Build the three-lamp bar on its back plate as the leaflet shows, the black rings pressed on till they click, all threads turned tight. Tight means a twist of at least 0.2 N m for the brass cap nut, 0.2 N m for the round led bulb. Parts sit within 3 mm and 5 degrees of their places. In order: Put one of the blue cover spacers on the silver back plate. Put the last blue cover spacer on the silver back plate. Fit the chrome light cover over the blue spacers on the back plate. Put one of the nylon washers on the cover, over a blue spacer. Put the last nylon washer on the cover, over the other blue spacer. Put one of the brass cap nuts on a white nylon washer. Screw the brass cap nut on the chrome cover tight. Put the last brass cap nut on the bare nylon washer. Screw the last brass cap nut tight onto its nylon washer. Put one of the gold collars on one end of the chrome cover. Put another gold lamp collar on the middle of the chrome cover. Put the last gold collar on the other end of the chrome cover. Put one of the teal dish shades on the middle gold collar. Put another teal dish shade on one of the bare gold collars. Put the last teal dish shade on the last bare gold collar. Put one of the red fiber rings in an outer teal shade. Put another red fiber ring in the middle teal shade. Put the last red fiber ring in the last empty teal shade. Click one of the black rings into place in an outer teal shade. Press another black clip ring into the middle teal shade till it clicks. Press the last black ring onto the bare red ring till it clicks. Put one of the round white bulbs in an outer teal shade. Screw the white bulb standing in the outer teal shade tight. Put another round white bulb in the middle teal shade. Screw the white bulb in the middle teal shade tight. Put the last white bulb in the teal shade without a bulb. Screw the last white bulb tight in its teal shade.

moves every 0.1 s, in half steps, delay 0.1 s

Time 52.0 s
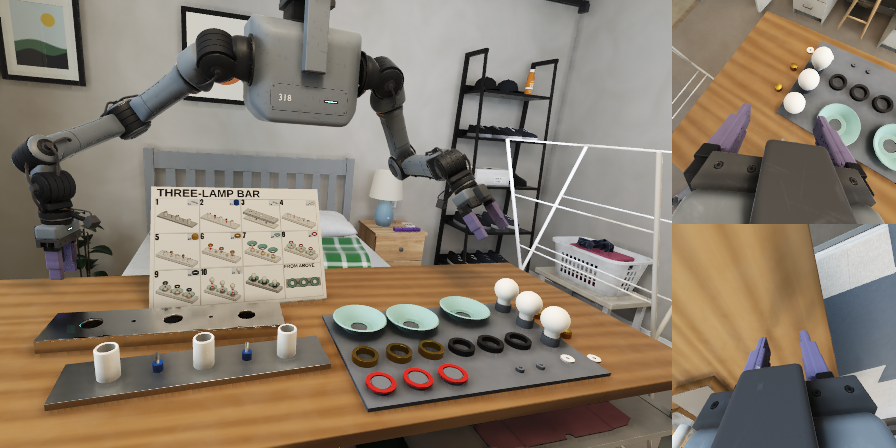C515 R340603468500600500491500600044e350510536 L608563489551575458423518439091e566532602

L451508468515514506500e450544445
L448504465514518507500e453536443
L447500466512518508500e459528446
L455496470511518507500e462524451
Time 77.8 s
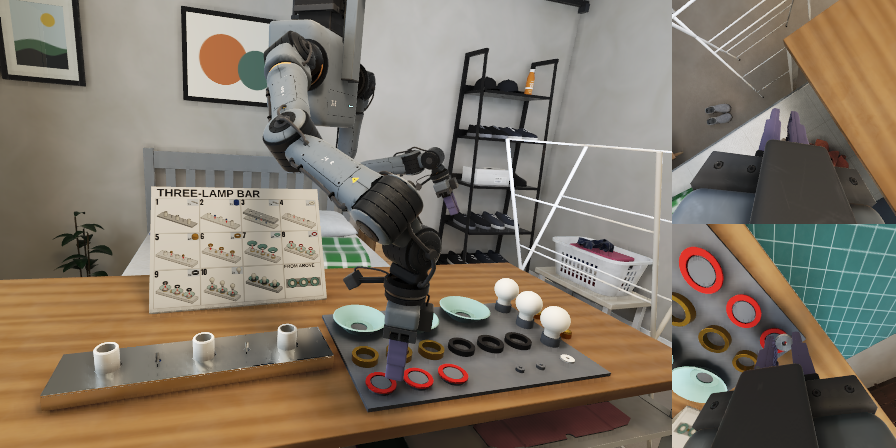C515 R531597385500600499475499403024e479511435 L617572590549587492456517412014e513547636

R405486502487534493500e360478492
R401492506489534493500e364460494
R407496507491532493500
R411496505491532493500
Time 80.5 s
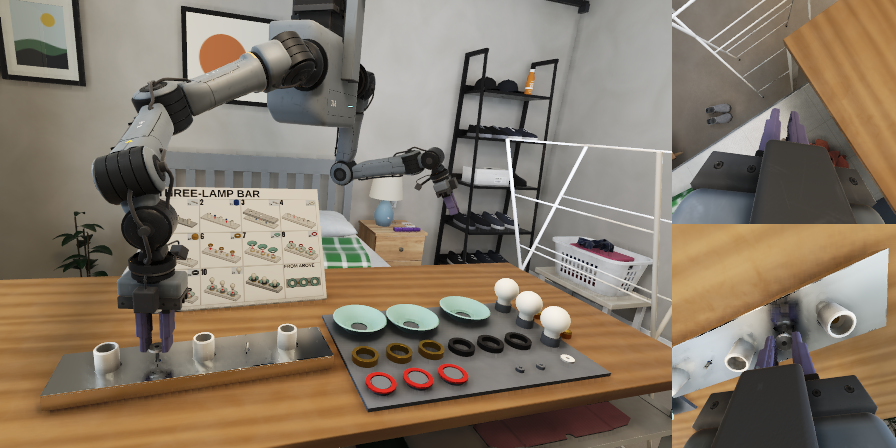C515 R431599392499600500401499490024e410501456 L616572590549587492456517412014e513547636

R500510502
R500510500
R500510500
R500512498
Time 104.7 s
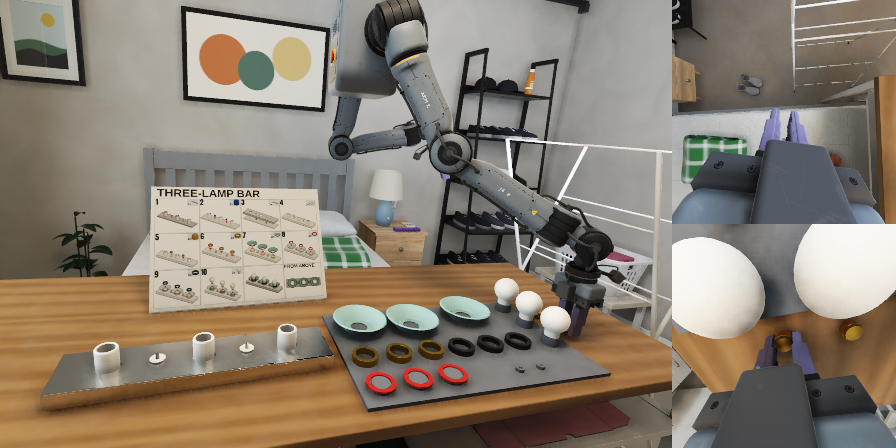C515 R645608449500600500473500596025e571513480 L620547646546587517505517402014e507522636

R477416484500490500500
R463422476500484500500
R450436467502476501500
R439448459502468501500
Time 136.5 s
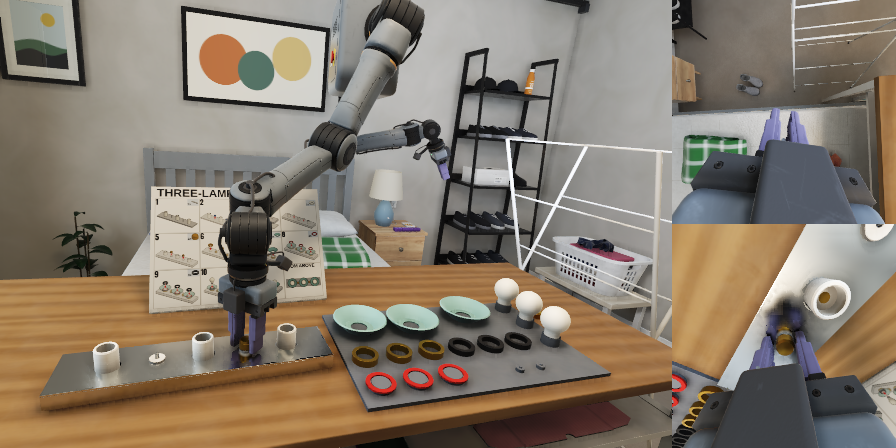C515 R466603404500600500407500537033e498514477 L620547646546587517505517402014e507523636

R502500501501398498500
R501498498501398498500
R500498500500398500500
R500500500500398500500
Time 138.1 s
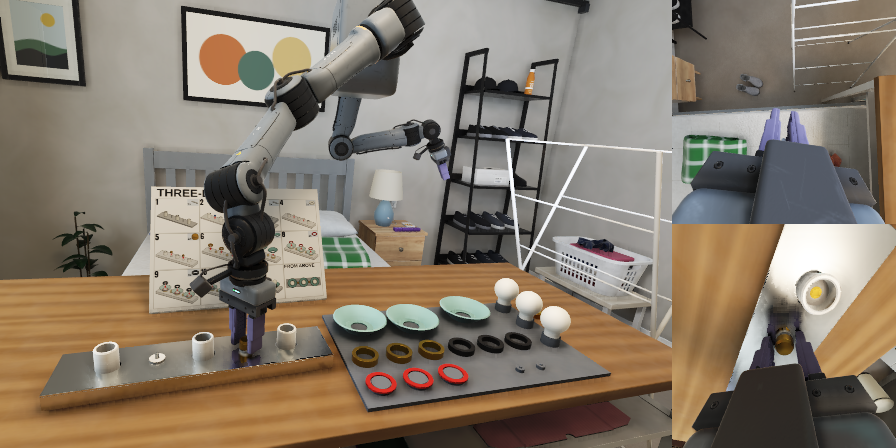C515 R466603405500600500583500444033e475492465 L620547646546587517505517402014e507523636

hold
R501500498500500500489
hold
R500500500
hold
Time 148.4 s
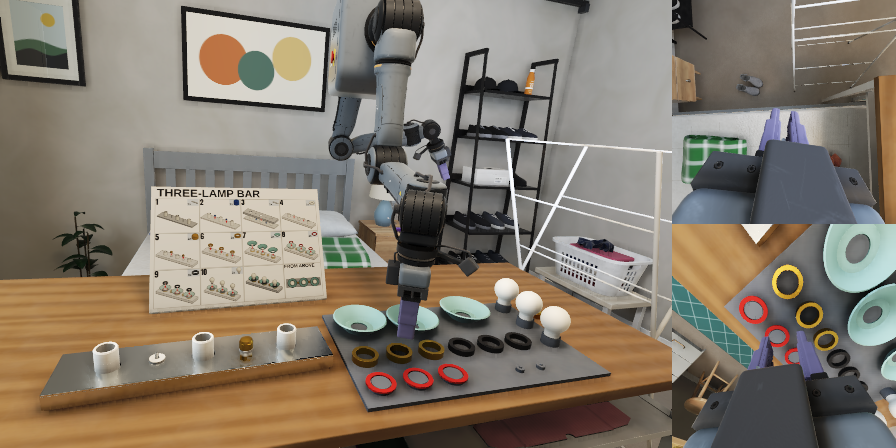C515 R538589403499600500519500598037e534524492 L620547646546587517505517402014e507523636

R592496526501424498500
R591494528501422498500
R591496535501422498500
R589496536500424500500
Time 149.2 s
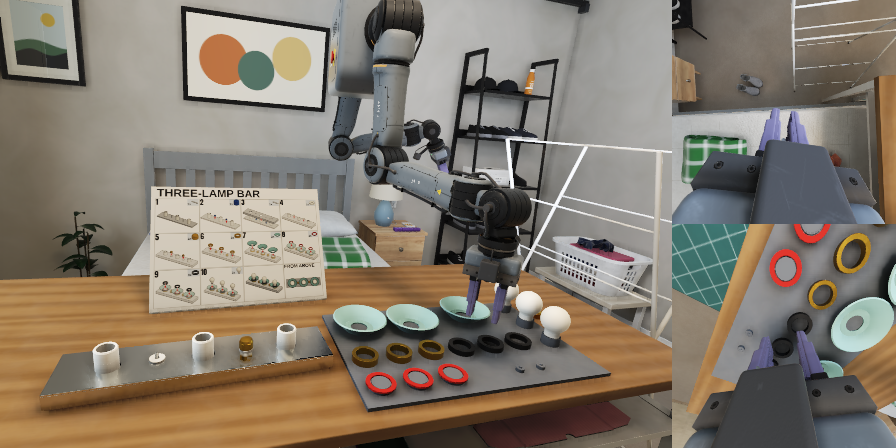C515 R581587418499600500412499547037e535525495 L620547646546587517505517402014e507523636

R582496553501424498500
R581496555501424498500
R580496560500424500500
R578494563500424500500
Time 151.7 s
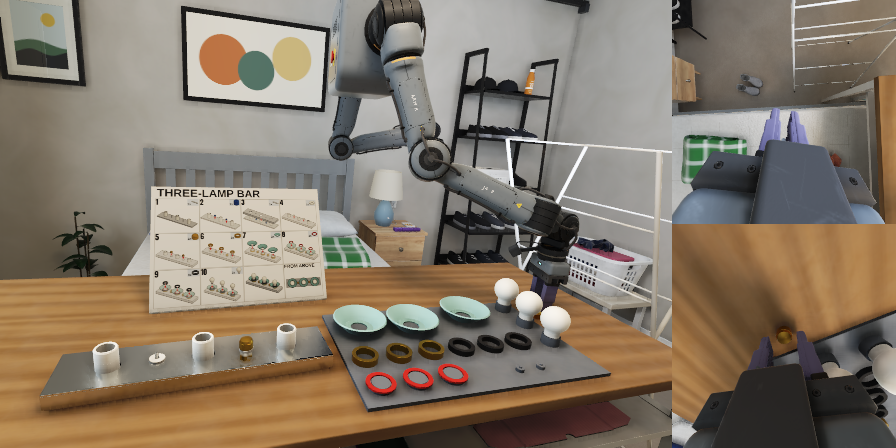C515 R640606472500600500500500400036e558518481 L620547646546587517505517402014e507522636

R500524500
R500518500
hold
R500502500
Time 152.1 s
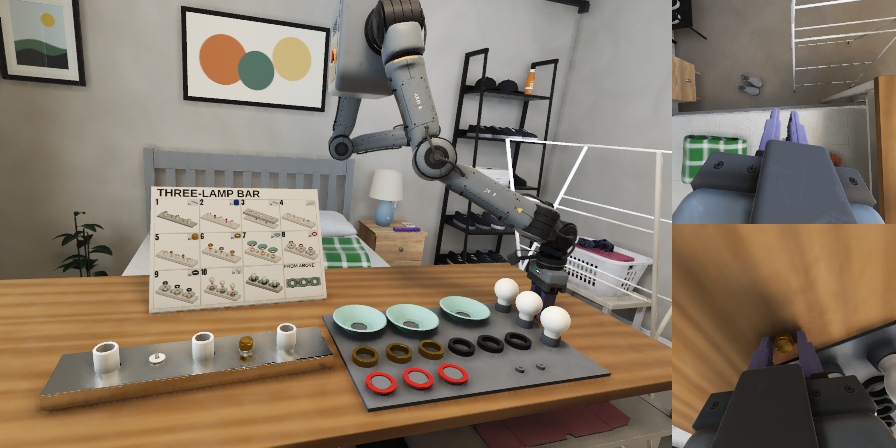C515 R640611471500600500500500400036e561517480 L620547646546587517505517402014e507522636

hold
hold
R500500500500500500485
hold
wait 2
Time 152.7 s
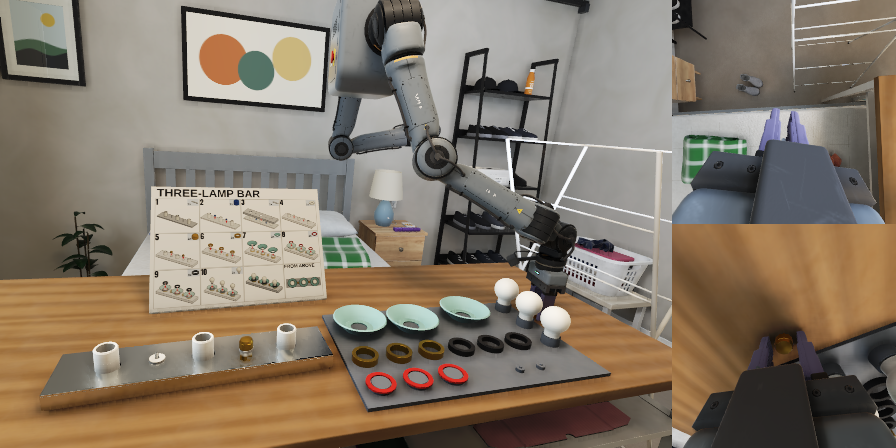C515 R640611471500600500500500400036e561517480 L620547646546587517505517402014e507522636

hold
hold
R500496500
R500486500500500500494
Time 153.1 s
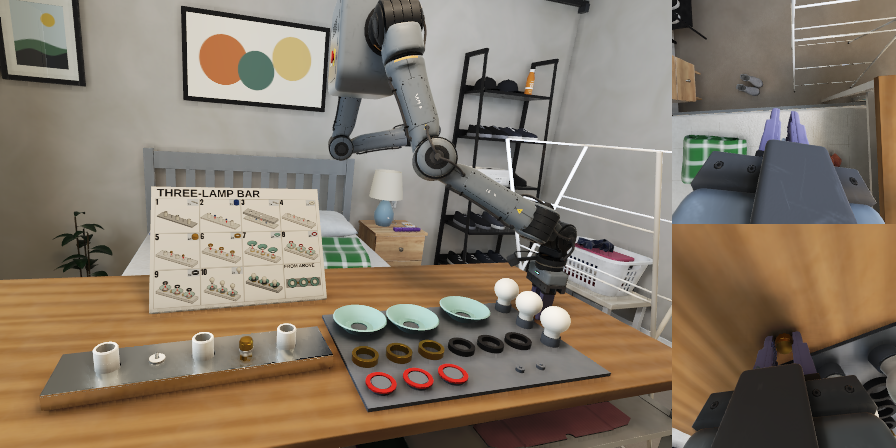C515 R640611471500600500500500400025e561517480 L620547646546587517505517402014e507522636

R502470501
R502450501
R502432501
R500420500
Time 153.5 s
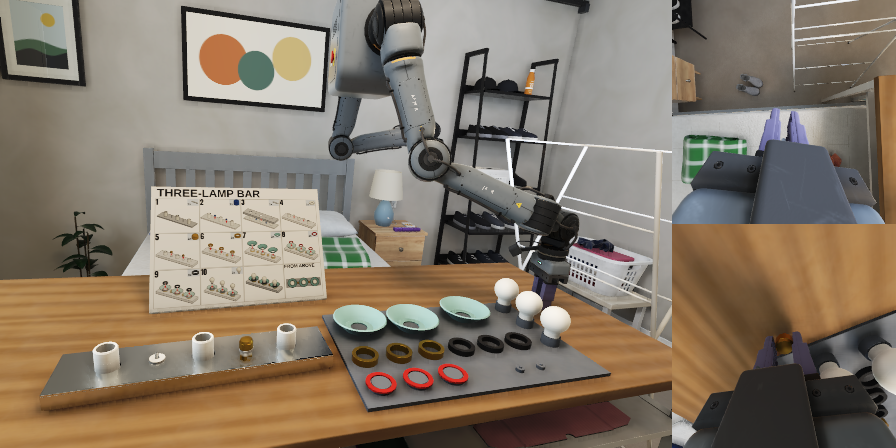C515 R640605472501600500500500400025e558519481 L620547646546587517505517402014e507523636

R498420499
R500426500
R500442500
R500462500
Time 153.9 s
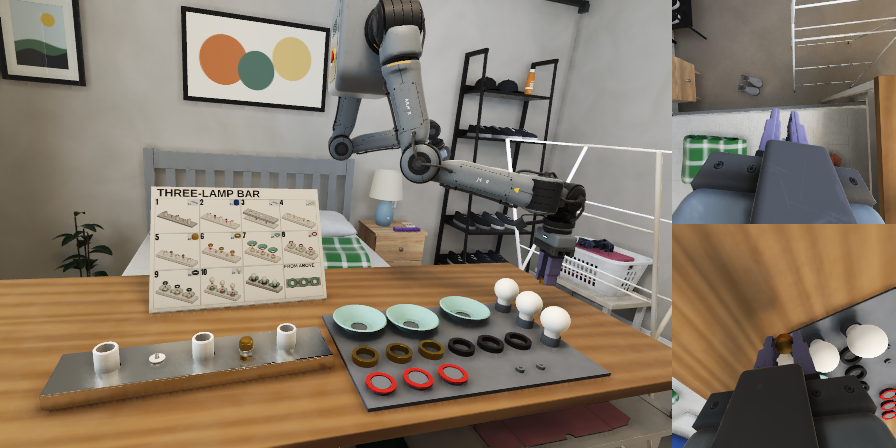C515 R640586471501600500500500400025e555521488 L620547646546587517505517402014e507523636

R501480498
hold
hold
hold
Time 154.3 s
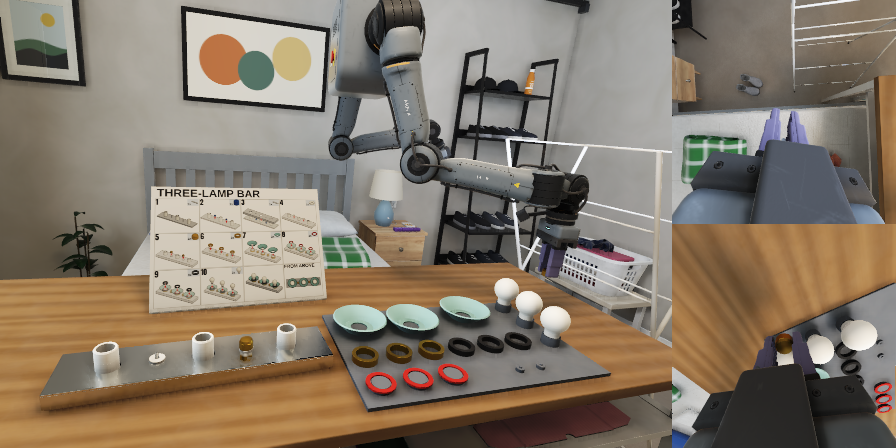C515 R640582471500600500500500400025e556521491 L620547646546587517505517402014e507522636

B498500497
B494500486
B488501472
B481501458
B476501446
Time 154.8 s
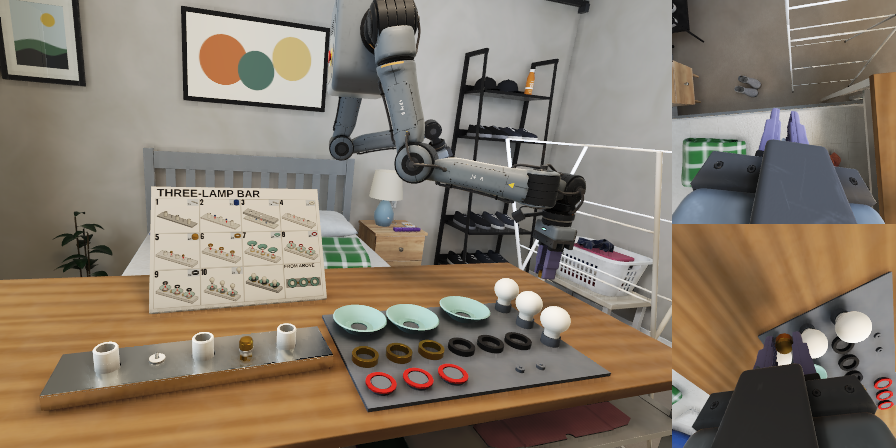C515 R636582468500600500497500400025e551521489 L621547643547587516502517401014e508523636

B472502437
B469503431
B468503429
R499500502 B469502430
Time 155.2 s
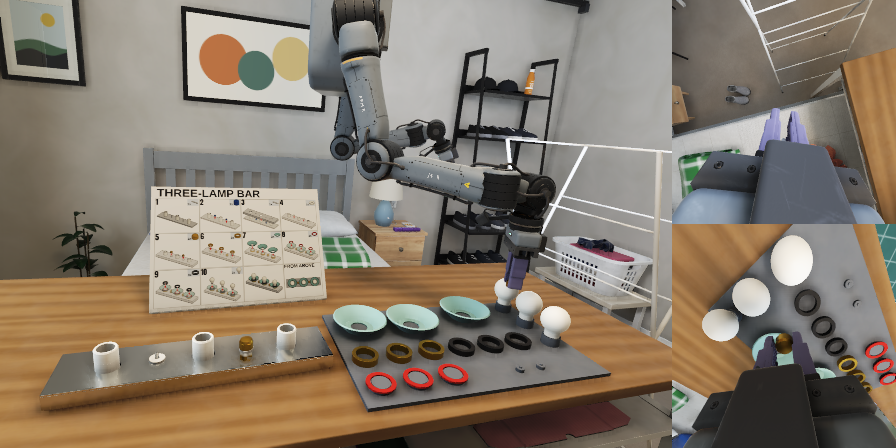C515 R602582446500600500478500403025e525521485 L622547621549587506482517403014e510522637

B471502434
B474502441
B479501451
B484501463
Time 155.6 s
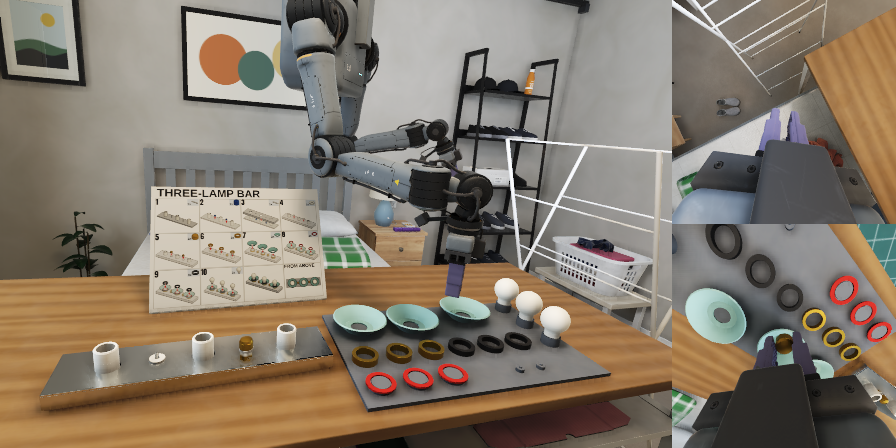C515 R564582432500600500458500409025e497521485 L619548599549587496463517409014e513522637

B490501478
B496500492
hold
hold
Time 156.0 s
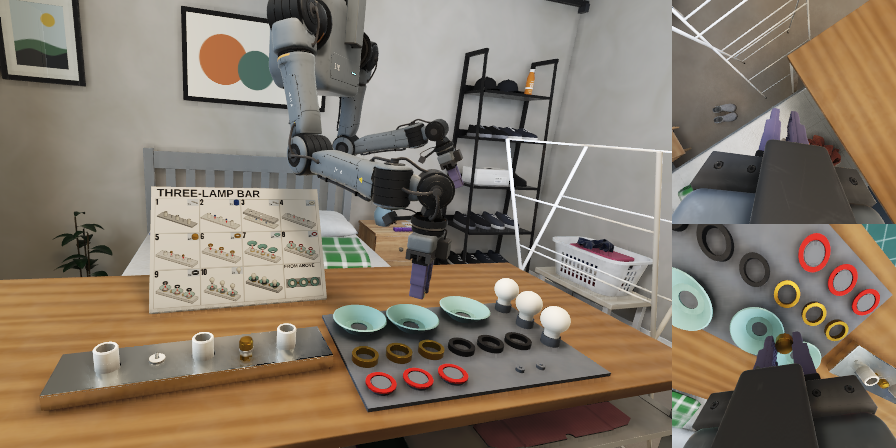C515 R549583429500600500451500413025e486521486 L617547591549587493456517412014e513522637

hold
hold
hold
R500486500
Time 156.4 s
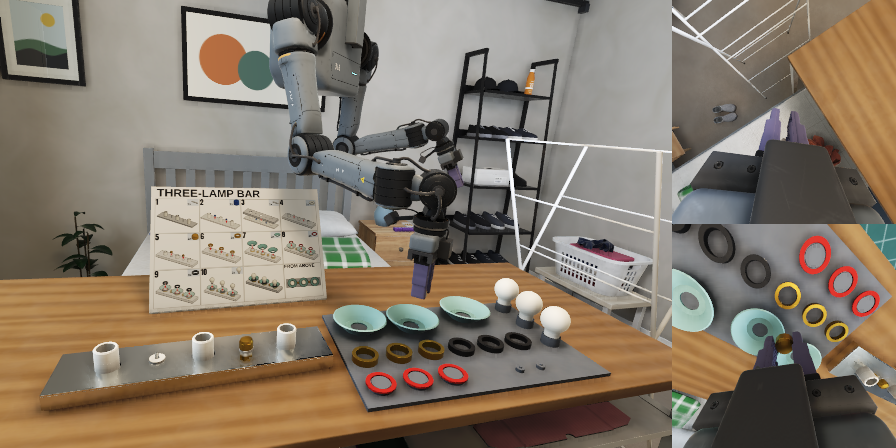C515 R550582428500600500452500412025e486521486 L617547591549587493456517412014e513522636

R498474500
R487470494500498500500
R467476490500496500500
R438490481500492500500
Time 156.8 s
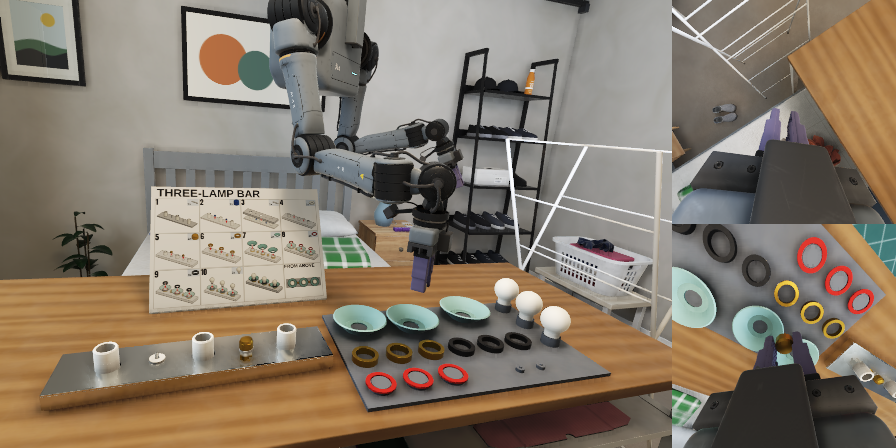C515 R548578428500600500452500412025e488521489 L617547591549587493456517412014e513522636

R414504474500490502500
R399512469500488502500
R393512466500486500500
R389514468500486500500
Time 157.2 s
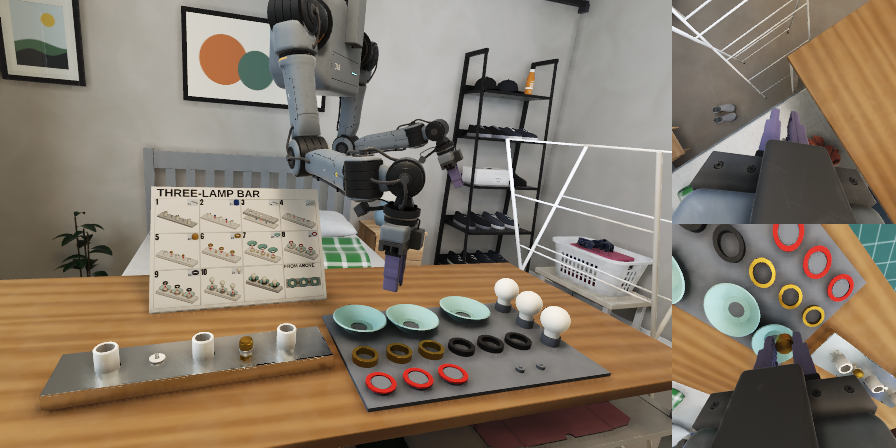C515 R531578423500600500459500409025e484523493 L617547591549587493456517412014e513523636

R387516467500486500500
R387516465500486502500
R389516466500488502500
R389514466500488500500
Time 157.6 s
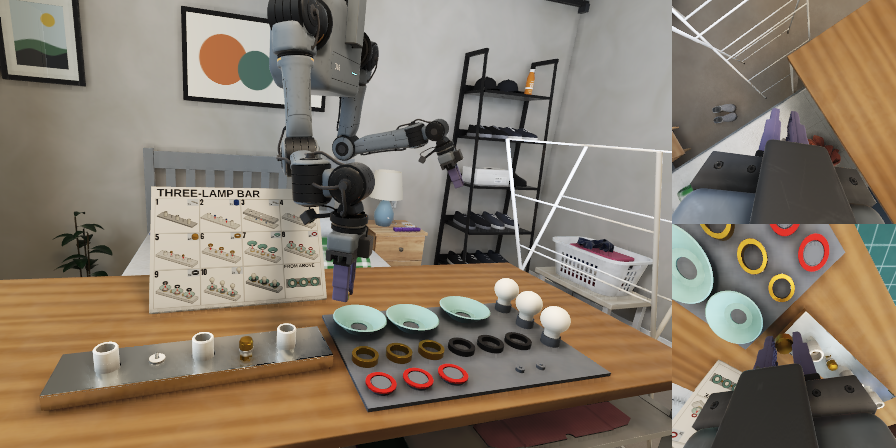C515 R509581416501600500468500405025e478523493 L617547591549587493456517412014e513523636

R389516466500486500500
R389516466500486500500
R387514465500486502500e442490461
R389514466500486502500e430486460
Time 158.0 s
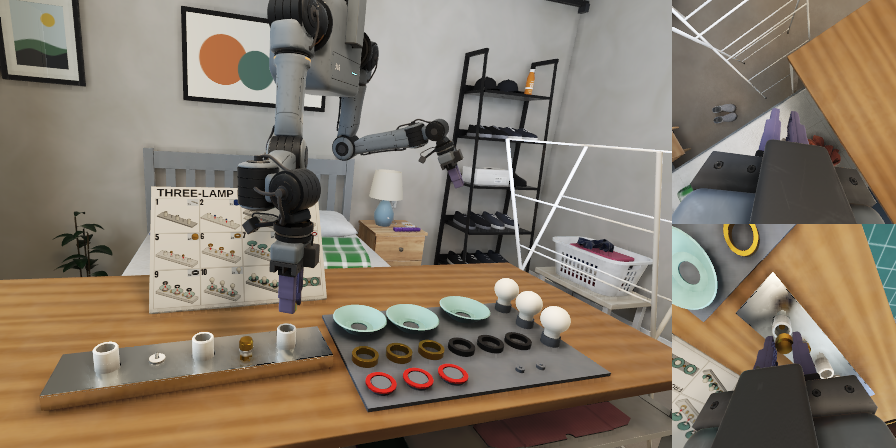C515 R485584409500600500478500403025e470523488 L617547591549587493456517412014e513523636

R389514466500488500500e424482461
R389516468500488500500e420478463
R389516466498486500500
R391516466498486500500
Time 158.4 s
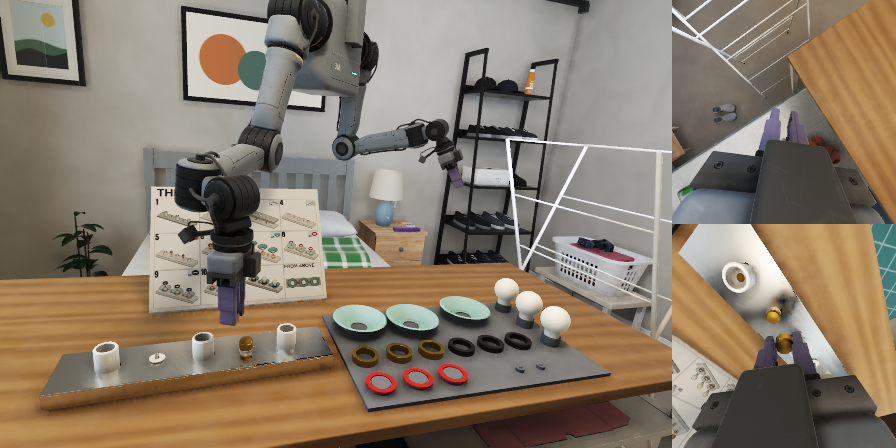C515 R460588401500600501488501401025e454519479 L617547591549587493456517412014e513522636

R395518468500488500500
R412522474500490500500
R438526481498492500500
R467528490
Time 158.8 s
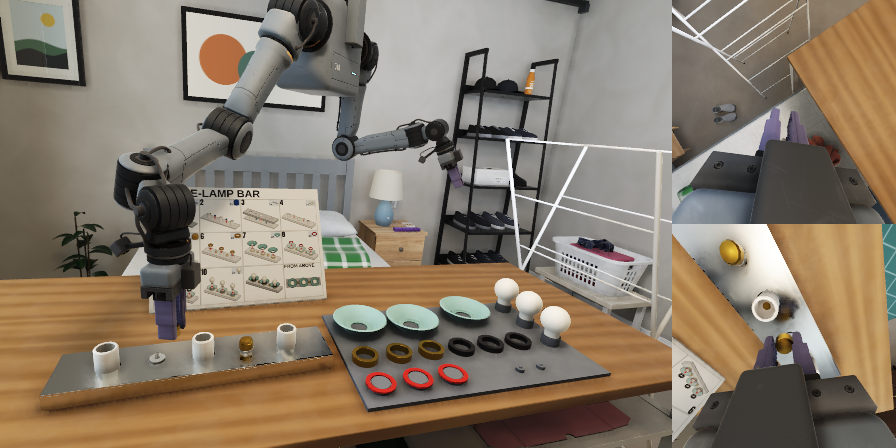C515 R437592394500600501497501400025e438510470 L617547591549587493456517412014e513523636

R490526497
R502516500
R502506500
hold
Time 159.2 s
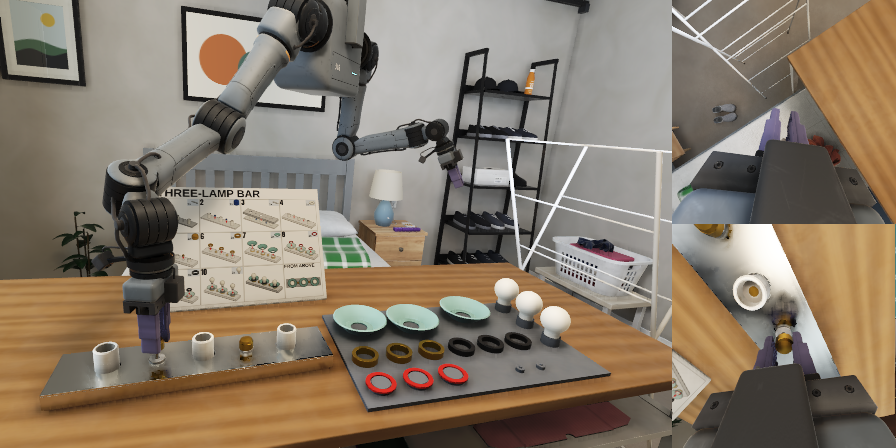C515 R430598392501600500500500400025e436508468 L617547591549587493456517412014e513523636

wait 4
R502498500
hold
hold
hold
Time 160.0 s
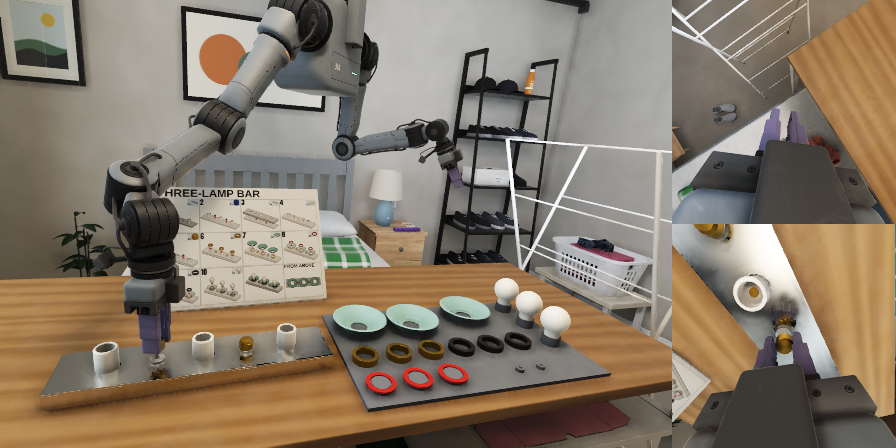C515 R431598392500600500500500400025e436508468 L617547591549587493456517412014e513523636

R500502500
R500508500
R500510500
R500510498
R500510498
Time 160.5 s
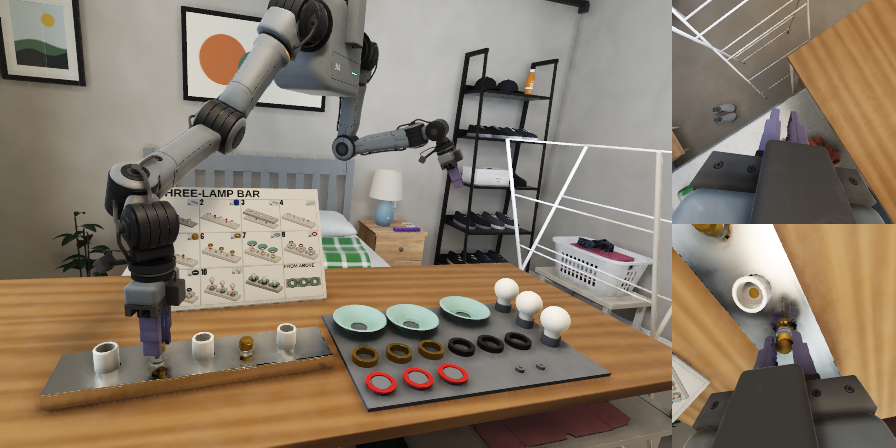C515 R431600392501600500500500400025e436508468 L617547591549587493456517412014e513523636

R500510500
R500510500
R500506500
hold
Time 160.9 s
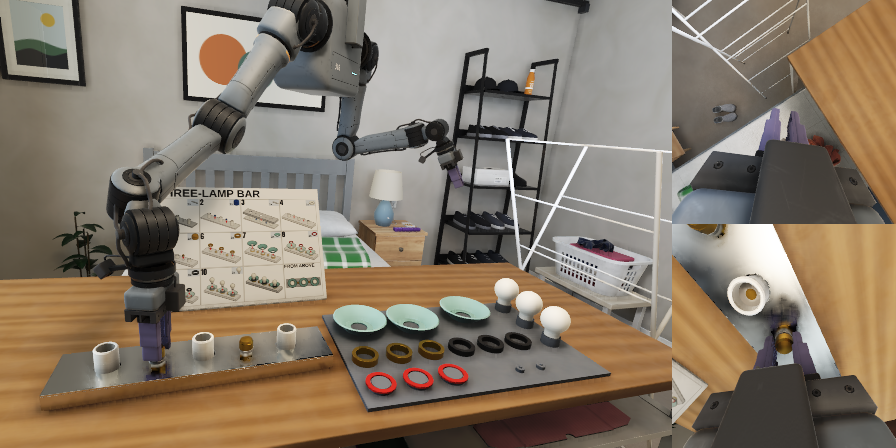C515 R430602392500600500500500400025e436507467 L617547591549587493456517412014e513523636

hold
R500504500500544500500
R502504498500588500500e534526520
R502504498500604500500
R502502498500606500500
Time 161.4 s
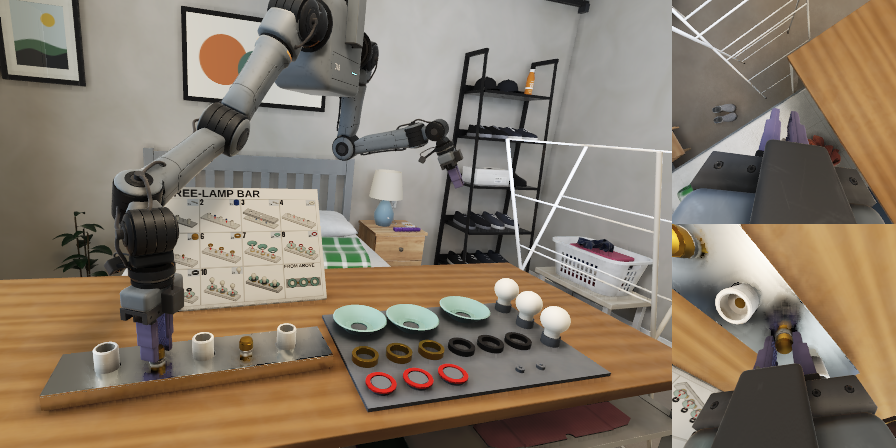C515 R430602392500600500468500405025e439510469 L617547591549587493456517412014e513522636

R500502500500606500500
R500502500500606500500
R500502500500606500500
R502502500500606500500
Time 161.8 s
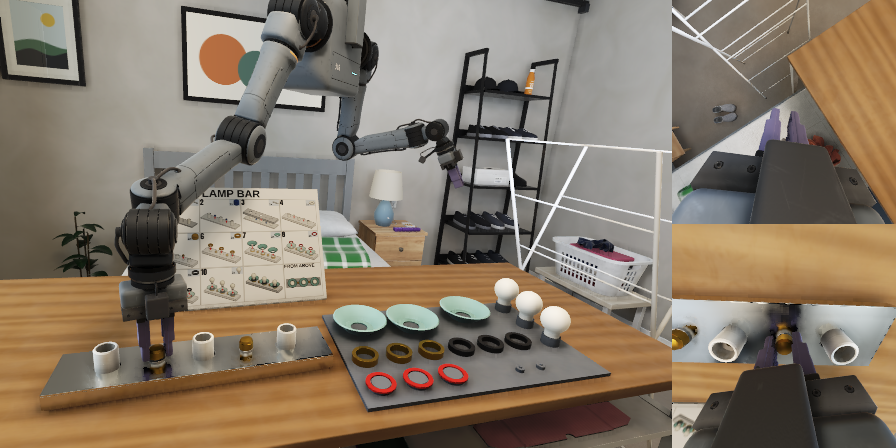C515 R430602392500600500410500456024e448515473 L617547591549587493456517412014e513522636

R502502502500606500500
R502502502500606498500
R502502502500606498500
R504502502500606500500
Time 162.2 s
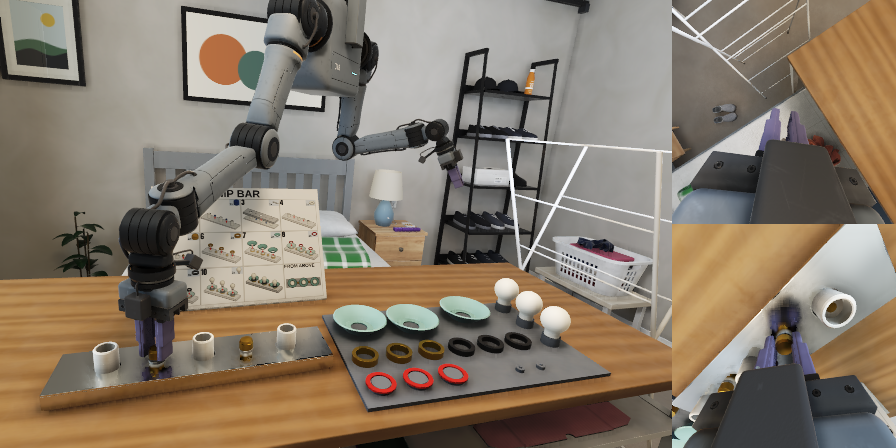C515 R430602392499600500403499524024e455517474 L617547591549587493456517412014e513522636

R504502500498606500500
R504502500498606498500
R504502500500608498500
R504502500500606498500
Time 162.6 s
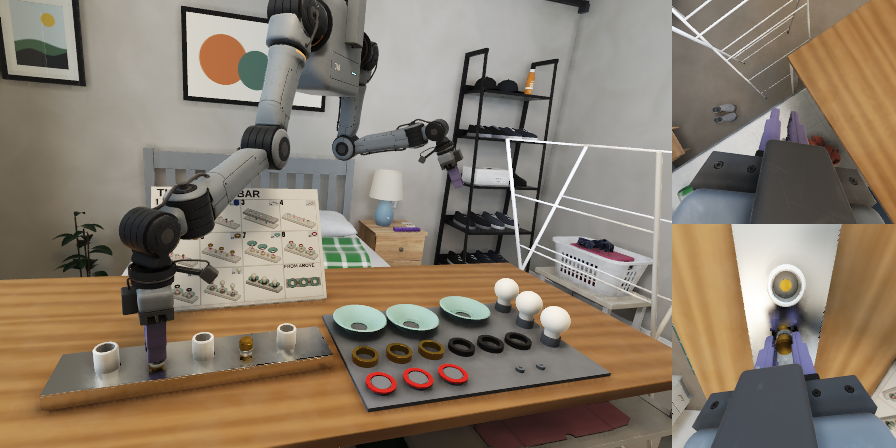C515 R430602392499600500458500591024e462517472 L617547591549587493456517412014e513522636

R504502498498606500500
R504502498498606500500
R504502498498606498500
R504502498498606498500
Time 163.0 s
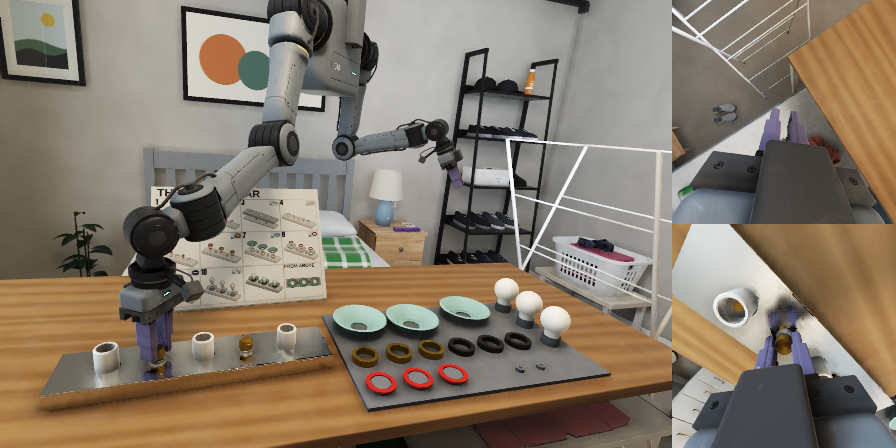C515 R430602392499600500527500596024e467515466 L617547591549587493456517412014e513522636

R504502498500606500500
R504502496500606500500
R504502496498606500500
R502502496498606500500
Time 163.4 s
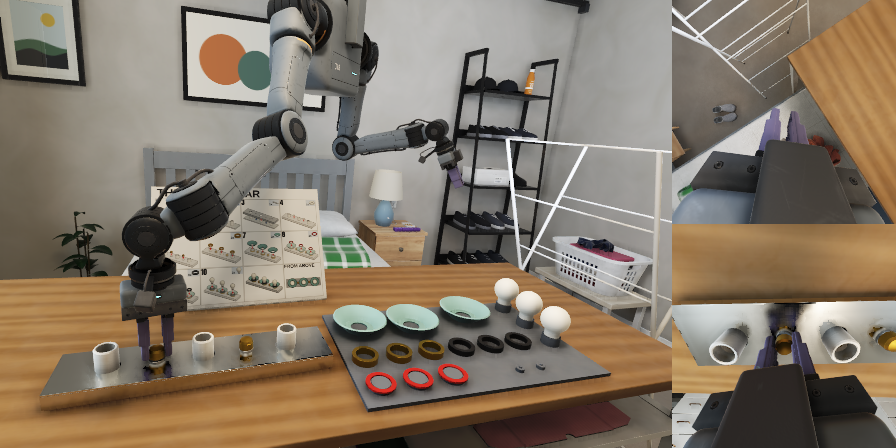C515 R430602393499600501588500548024e471509456 L617547591549587493456517412014e513522636

R502502496498604500500
R502502496498606500500e504474468
R502502496498606498500
R502502496498606500500
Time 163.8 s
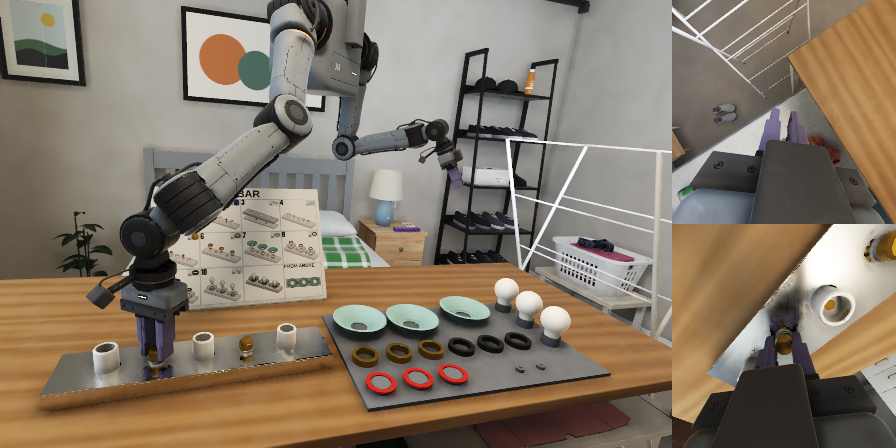C515 R430602393499600500596501470024e473503449 L617547591549587493456517412014e513522636

R500502498500606500500
R500500498498606500500
R500500498498606500500
R500500498500598500500
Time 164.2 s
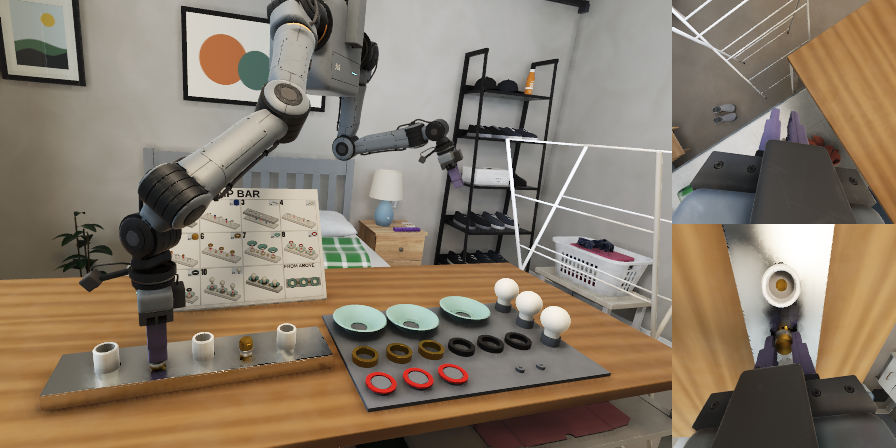C515 R431602392500600500536500407024e473497443 L617547591549587493456517412014e513523636

R500500498500562498500
hold
hold
hold
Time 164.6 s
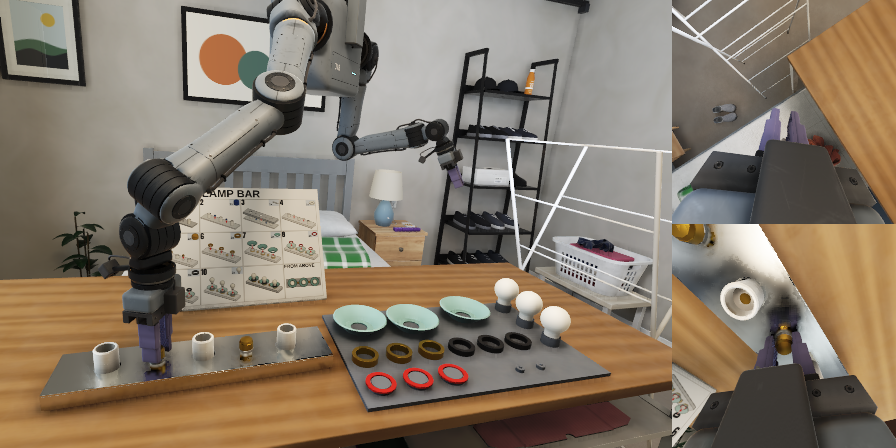C515 R431602392500600500490500401024e472494440 L617547591549587493456517412014e513523636

R500500500500500500510
R500500500500500500509
hold
hold
hold
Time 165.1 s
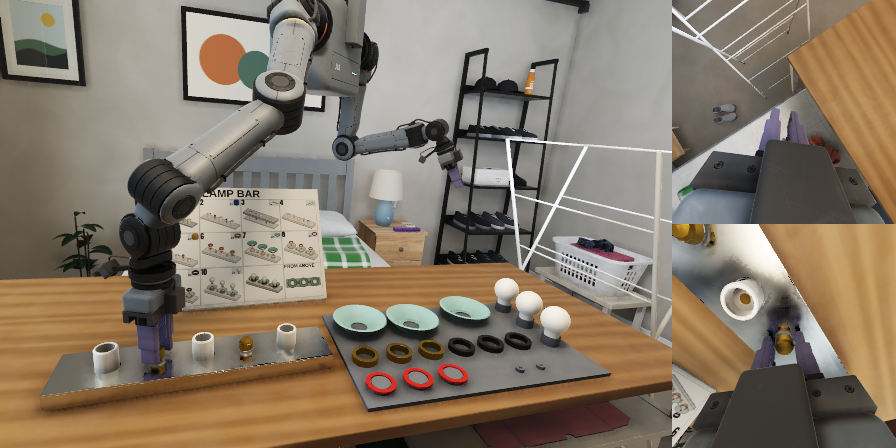C515 R431602392500600500490500401034e472494440 L617547591549587493456517412014e513523636

hold
R500502500500478500500
R500502500500436500500e504520519
R500500500500406500500
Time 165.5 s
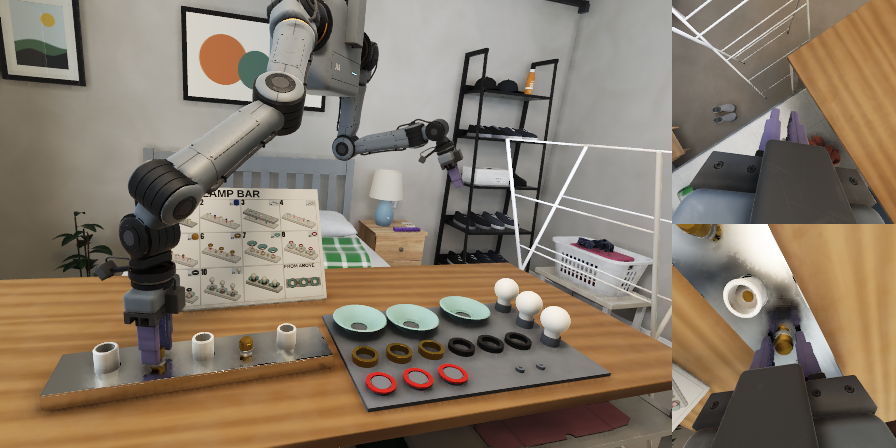C515 R430602392500600500503500400033e472494440 L617547591549587493456517412014e513523636

R502502502500398500500
R500500500498398500500
R500500500500398500500
R500500500500396500500
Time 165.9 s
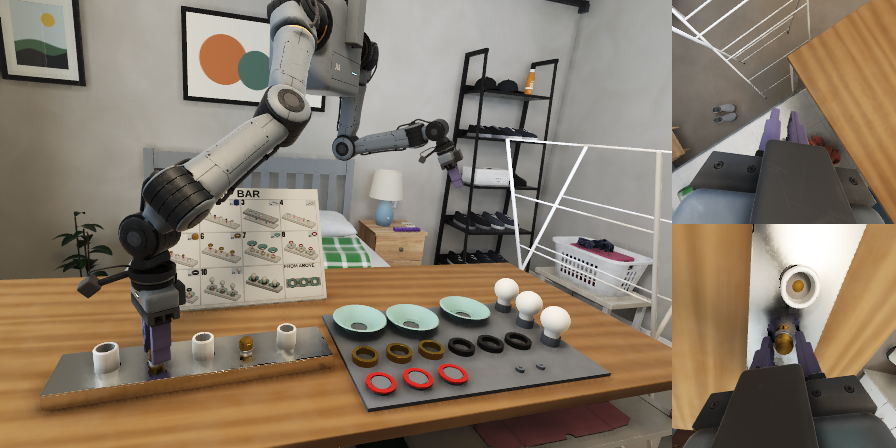C515 R431602392500600500565500424033e473500445 L617547591549587493456517412014e513523636

R500500500500398500500
R500502500500398500500e496530536
R500502498500398500500
R500500500500398498500
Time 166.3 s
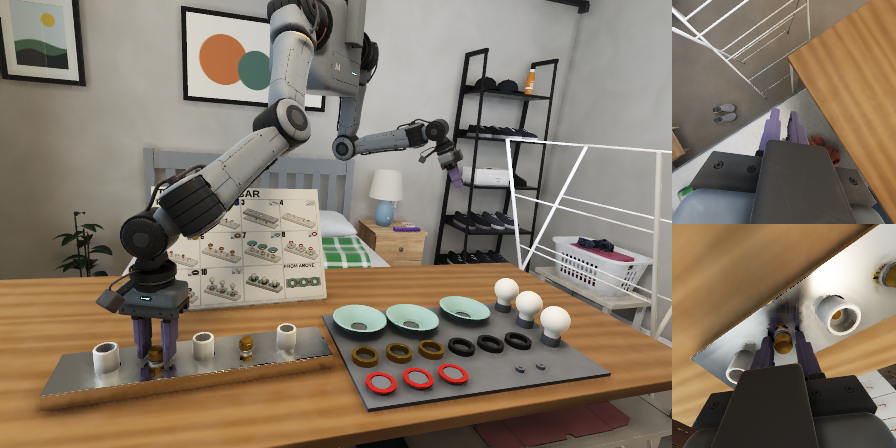C515 R431602392499600501600501493033e472505451 L617547591549587493456517412014e513522636

R500500500498398498500
R498500500498398500500
R500502502500398500500
R500500500500398500500
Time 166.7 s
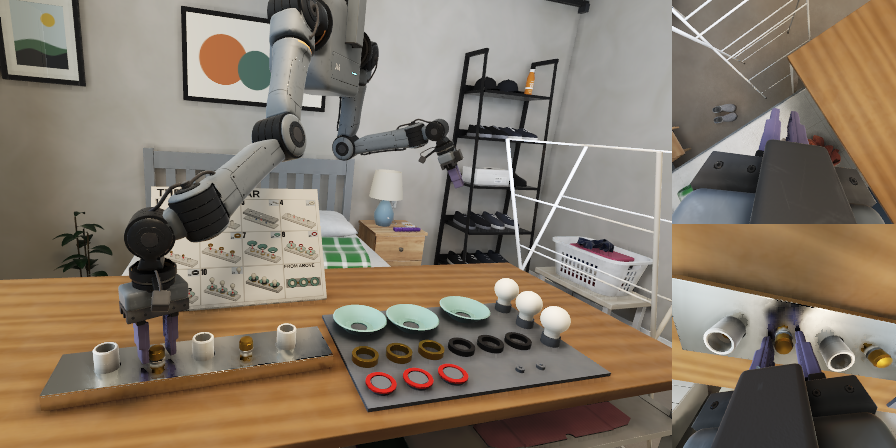C515 R431602392499600500569500573033e470511460 L617547591549587493456517412014e513522636

R500500500500398500500
R500500500500398498500
R500500500500398498500
R498500498498400498500
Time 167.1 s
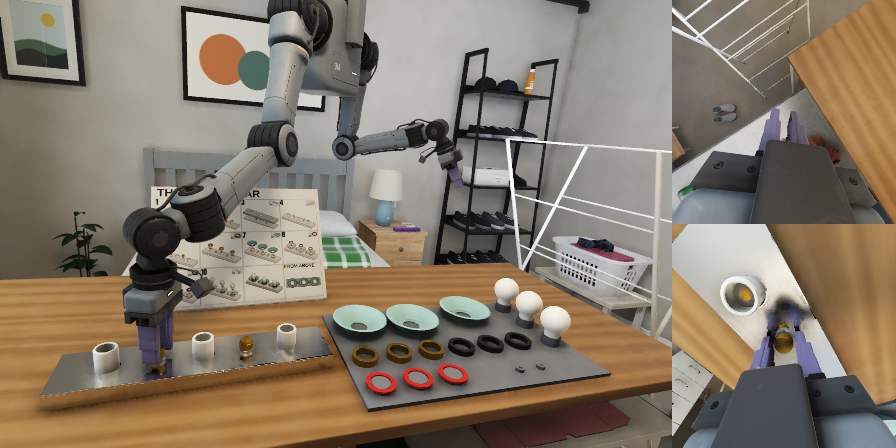C515 R431602392499600501497499600033e466515467 L617547591549587493456517412014e513522636

R500502500498400498500
R500500500498398500500
R500498500500398500500
R500500500500398500500
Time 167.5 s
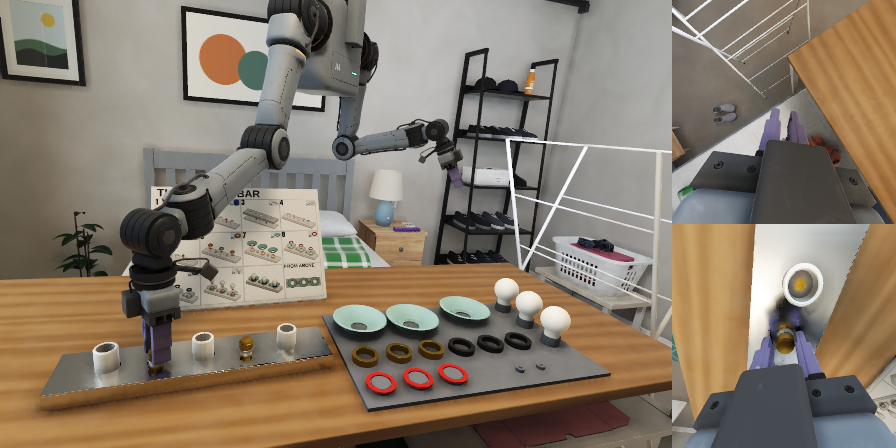C515 R431602392500600500427500568033e461517472 L617547591549587493456517412014e513522636

R498500498500400498500
R500500500500400498500
R500500500500398500500
R500500500500398500500e458488493
